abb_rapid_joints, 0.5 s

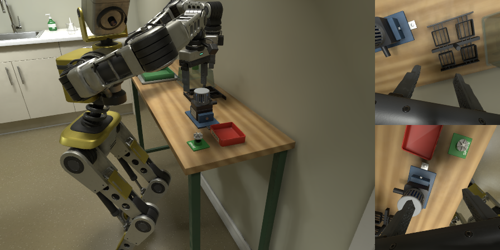R joints 114 21 -89 104 -65 95 113, 358 -31 174, 0 -1 -100, -49 -87 1, 87. L joints 134 50 -116 109 119 -91 52, 393 221 178, 0 -1 -100, 0 100 -1, 60. Torso joints 332. Base. Camera 482 -887 483, -16 86 -48, 99 17 -2
T_ROB_R: MoveAbsJ [114.4,21.5,-88.8,104.1,-65.5,94.5,113.0], vmax, fine, tool0;
T_ROB_R: g_MoveTo 87.0;
T_ROB_L: MoveAbsJ [134.1,50.1,-115.7,108.6,118.5,-90.7,52.4], vmax, fine, tool0;
T_ROB_L: g_MoveTo 60.0;
Set_torso [332.0];
Set_base [0.0,0.0,0.0];

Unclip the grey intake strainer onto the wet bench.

T_ROB_R: MoveAbsJ [114.4,6.9,-91.1,91.0,-65.9,91.4,126.4], vmax, fine, tool0;
T_ROB_L: MoveAbsJ [133.4,55.4,-117.0,109.5,115.1,-92.2,48.7], vmax, fine, tool0;
Set_base [0.0,-0.1,0.0];
